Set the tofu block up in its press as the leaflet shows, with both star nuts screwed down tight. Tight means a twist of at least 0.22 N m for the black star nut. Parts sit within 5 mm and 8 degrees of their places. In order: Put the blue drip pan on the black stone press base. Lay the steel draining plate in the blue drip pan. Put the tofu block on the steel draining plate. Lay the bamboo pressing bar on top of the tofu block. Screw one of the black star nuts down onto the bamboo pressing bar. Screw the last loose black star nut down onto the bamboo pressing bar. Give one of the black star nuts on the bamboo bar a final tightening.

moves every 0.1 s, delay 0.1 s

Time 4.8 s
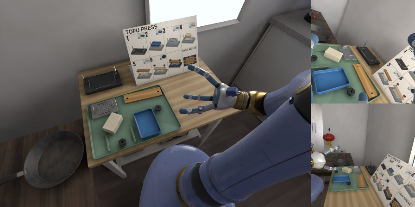C556 R525597326404507526527505596142t500418647i571541647m429541647e550531270

hold
Rt500506500i495497500m505497500
Rt500512500i490494500m510494500
Rt500511500i490494500m510494500
Rt500509499i491495499m509495499
Rt500506500i491495500m509495500
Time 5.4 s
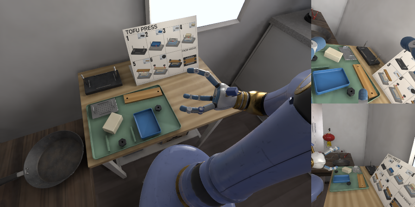C556 R525597326404507526527505596123t500430647i560535647m440535647e550531270

Rt500505500i490495500m510495500
Rt500506500i490494500m510494500
Rt500507500i490494500m510494500
Rt500508500i490494500m510494500
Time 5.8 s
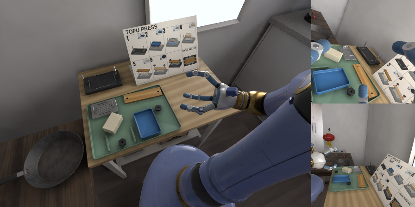C556 R525597326404507526527505596100t500438647i549528647m451528647e550531270

Rt500508500i490494500m510494500
Rt500508500i490494500m510494500
Rt500508500i490494500m510494500
Rt500508500i489494500m511494500
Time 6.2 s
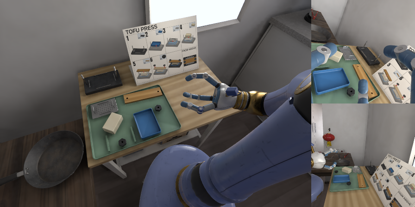C556 R525597326404507526527505596072t500449647i536520647m464520647e550531270

Rt500511500i489494500m511494500
Rt500512500i489494500m511494500
Rt500512500i495497500m505497500
Rt500512500i495497500m505497500
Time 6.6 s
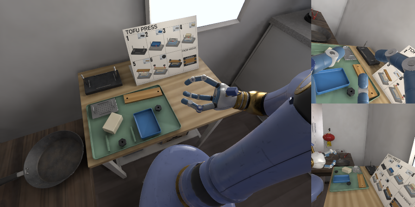C556 R525597326404507526527505596048t500461647i525514647m475514647e550531270

Rt500513500
Rt500504499i493496498m507496498
Rt500514494i480488490m520488490
Rt500501500i499499500m501499500
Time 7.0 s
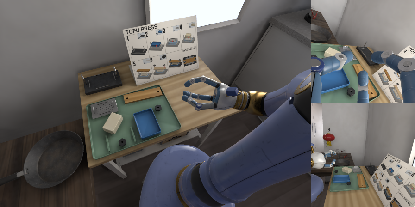C556 R525597326404507526527505596024t500475645i515509644m485509644e550531270

Rt500508498i494496497m506496497
Rt500497503i510506505m490506505
hold
Ri508505503m492505503
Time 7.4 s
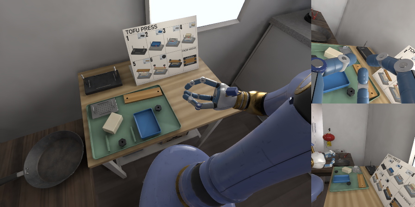C556 R525597326404507526527505596022t500478645i515509645m485509645e550531270

hold
hold
R500497500
R500492500e500493500
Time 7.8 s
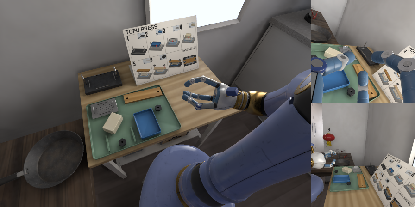C556 R525596326404507526527505596032t500476647i521512647m479512647e550531269

R500486500e502485501
R500480500e500480500
R500474500e495479498
R500474500e496479498
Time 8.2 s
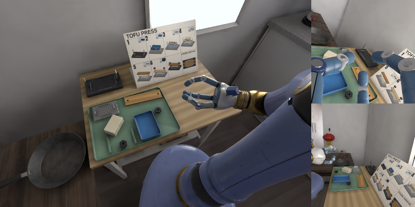C556 R525596326404507526527505596032t500476647i521512647m479512647e549532269

R500478500e499479500
R500481500e501480501
R500481500e502480501
R500479500e501480500
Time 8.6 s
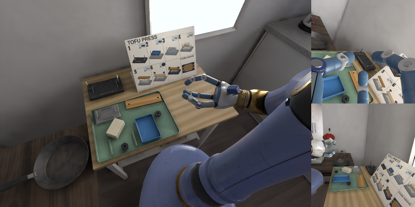C556 R525595326404507526527505596032t500476647i521512647m479512647e548532269

R500480500e501479500
R500480500e501480500
R500480500e500480500
R500481500e501480501
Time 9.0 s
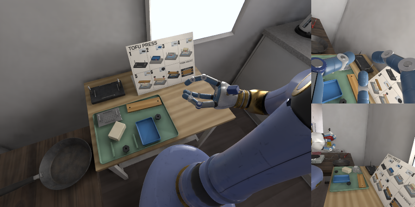C556 R525595326404507526527505596032t500476647i521512647m479512647e549532269

R500486500e505481503
R500492500e505488503
hold
hold
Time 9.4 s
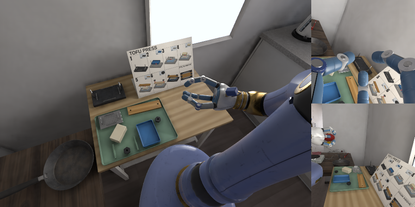C556 R525597326404507526527505596032t500476647i521512647m479512647e550531270

hold
hold
B501501502
B503504511
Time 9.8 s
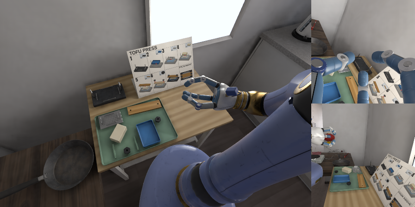C556 R525597326404507526527505596032t500476647i521512647m479512647e550531270

B506510526
B510516541
B514521554
R500500501 B516524563
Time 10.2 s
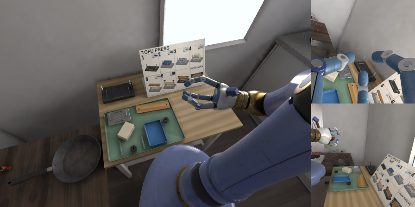C556 R525597326404507526527505596032t500476647i521512647m479512647e552531269

B516526567
B516526567
B516524562
B514521554
